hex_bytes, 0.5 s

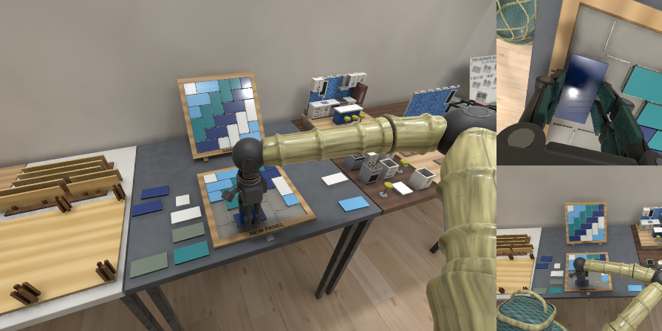R 4 561 453, 1 100 0, -31 0 95, 47. Base. Camera 622, 0 63 78, 100 0 0

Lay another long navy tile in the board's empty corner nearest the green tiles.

A8C7AF87E7FB80C7E5A9C800800800
